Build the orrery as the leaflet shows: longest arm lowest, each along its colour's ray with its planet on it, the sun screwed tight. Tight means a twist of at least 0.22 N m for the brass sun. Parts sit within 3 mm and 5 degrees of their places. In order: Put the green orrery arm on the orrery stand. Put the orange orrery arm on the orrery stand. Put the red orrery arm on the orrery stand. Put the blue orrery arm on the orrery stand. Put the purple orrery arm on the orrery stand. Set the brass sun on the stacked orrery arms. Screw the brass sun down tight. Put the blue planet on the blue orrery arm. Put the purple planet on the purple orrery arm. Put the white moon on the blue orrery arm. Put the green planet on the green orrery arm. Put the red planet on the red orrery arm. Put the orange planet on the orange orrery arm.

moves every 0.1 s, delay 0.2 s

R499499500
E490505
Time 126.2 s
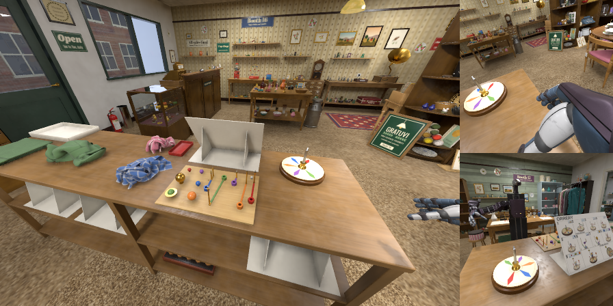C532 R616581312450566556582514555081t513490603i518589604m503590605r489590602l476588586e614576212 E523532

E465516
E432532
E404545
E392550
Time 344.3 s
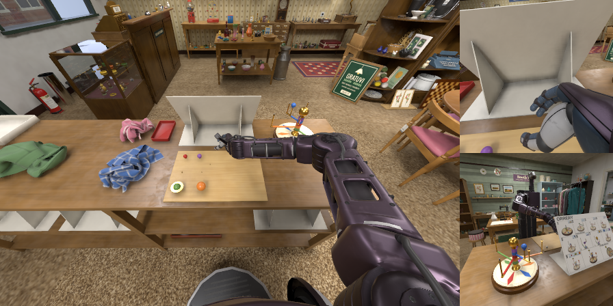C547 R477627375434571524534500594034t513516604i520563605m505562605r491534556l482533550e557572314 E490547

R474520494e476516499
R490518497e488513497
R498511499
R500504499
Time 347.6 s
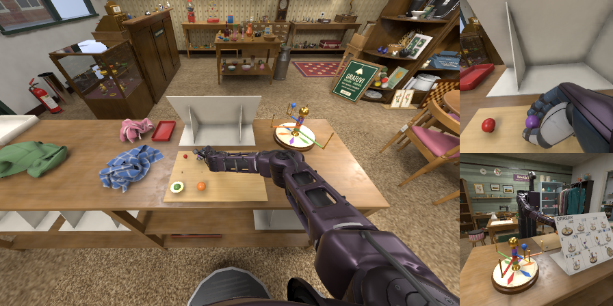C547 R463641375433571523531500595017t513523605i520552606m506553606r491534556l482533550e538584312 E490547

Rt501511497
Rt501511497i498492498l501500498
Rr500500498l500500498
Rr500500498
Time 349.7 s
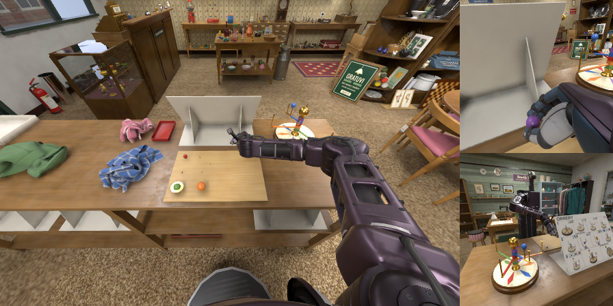C547 R511621384447571547566499575014t512524604i520550606m505552605r492535547l482535543e572569309 E490547

R556480509500514500500e523489488
R557480509500515500500e521489488
R557480509500515500500e519489488
R557480510500514499500e516489490
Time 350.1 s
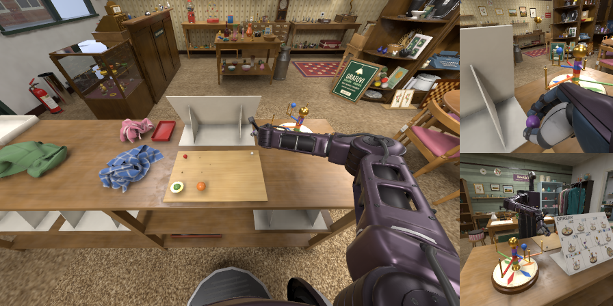C547 R535613388457570557580500560014t512524604i520550606m505552605r492535547l482535543e582564304 E490547

R556480509500514499500e515490489
R557480509500515500500e512491491
R556480509500515500500e508491494
R553481509500514499500
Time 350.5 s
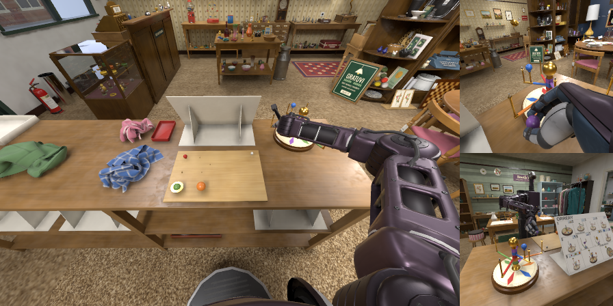C547 R559604393470571564591500542014t512524604i520550606m505552605r492535547l482535543e588560300 E490547

R548483508501512499500
R537489506501509500500m500495499r500501500
R523498503500506500500
R511503501500504500500
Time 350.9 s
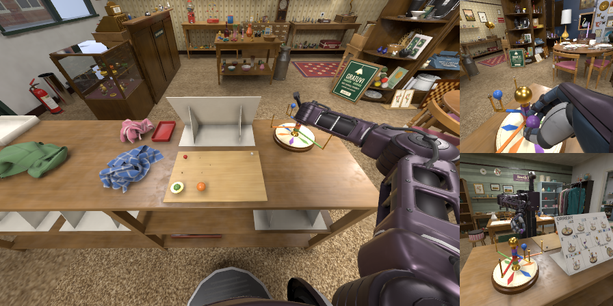C547 R581598397482570569597500525014t512524604i520550606m505552605r492535547l482535543e590558298 E490547

hold
hold
R499499499
hold
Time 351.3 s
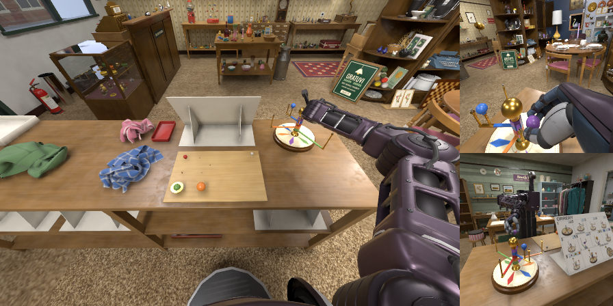C547 R586599398485571569598500520014t512524604i520550606m505552605r492536547l482535543e590559298 E490547

R498500504
R496500513
R495502517
R495505514500500499500
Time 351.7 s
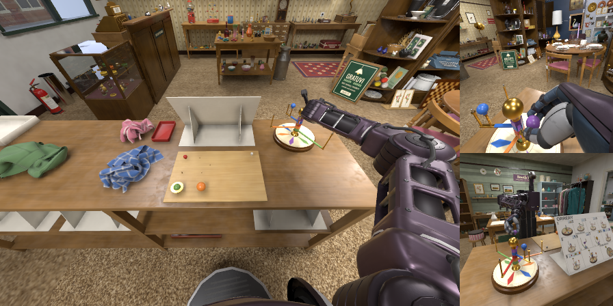C547 R585599400485570569598500520014t512524604i520550606m505552606r492536547l482535543e587559301 E490547

R497505507
R499502502
R499500499
R499501499
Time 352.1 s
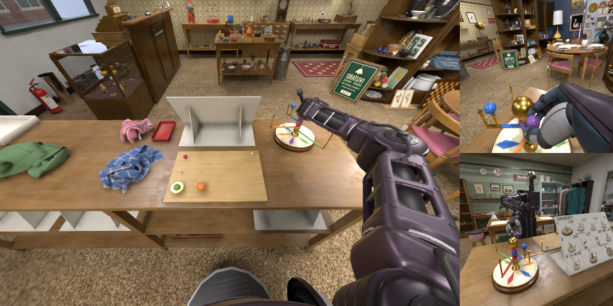C547 R585601404486571569598500520014t512524604i520550606m505552605r492536547l482535543e583561304 E490547

R499503499
R499503499
R499502499
hold
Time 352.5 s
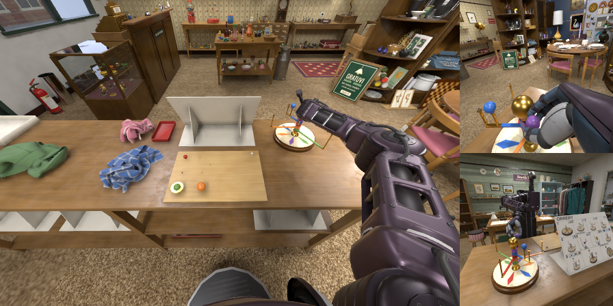C547 R584602405486571569598500521014t513524604i520550606m505551605r492536547l482535543e582561304 E490547

hold
hold
R500501498
R500503499
hold
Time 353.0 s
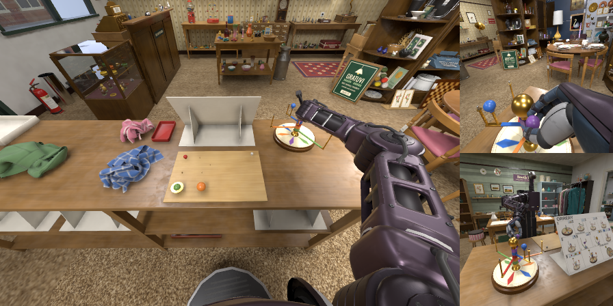C547 R585603405486571569598500521014t513524604i520550606m505551605r492536547l482535543e582562304 E490547

R499500499t500509498i499495498m500497499
Rt500503499i500498499m500499499
Rt500499500i500501500m500501500
Rt500497500i500503500m500503500
